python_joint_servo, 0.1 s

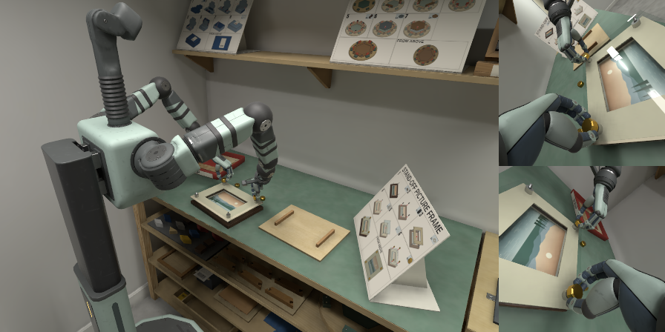R joints 114 15 15 96 -15 -5 -67, 521 -107 931, 0 0 -100, 51 86 0, 19, tips 12 22 104, 20 54 105, 5 54 105, -9 36 46. L joints 115 15 14 96 -15 -5 -66, 522 108 932, 0 1 -100, -51 86 1, 19, tips 14 -22 104, 20 -54 105, 5 -53 104, -9 -36 47. Torso joints 827. Base. Camera -276 -909 1617, 62 65 -43, 72 -69 -1
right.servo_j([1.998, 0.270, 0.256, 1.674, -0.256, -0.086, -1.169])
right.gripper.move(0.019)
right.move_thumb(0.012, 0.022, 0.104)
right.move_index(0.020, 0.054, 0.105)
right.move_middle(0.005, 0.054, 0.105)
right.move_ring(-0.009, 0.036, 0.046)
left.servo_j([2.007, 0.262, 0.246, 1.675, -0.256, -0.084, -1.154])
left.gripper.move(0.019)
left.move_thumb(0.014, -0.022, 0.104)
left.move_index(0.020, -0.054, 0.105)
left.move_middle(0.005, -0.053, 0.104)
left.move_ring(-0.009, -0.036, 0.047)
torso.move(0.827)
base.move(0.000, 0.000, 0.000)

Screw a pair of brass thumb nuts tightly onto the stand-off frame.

right.servo_j([2.035, 0.242, 0.338, 1.828, -0.012, 0.274, -0.743])
right.gripper.move(0.003)
right.move_thumb(0.015, 0.037, 0.100)
right.move_index(0.019, 0.048, 0.104)
right.move_middle(0.005, 0.047, 0.103)
left.servo_j([1.921, 0.220, 0.200, 1.422, -0.431, -0.506, -1.424])
left.gripper.move(0.004)
left.move_thumb(0.013, -0.039, 0.099)
left.move_index(0.019, -0.046, 0.102)
left.move_middle(0.005, -0.049, 0.102)
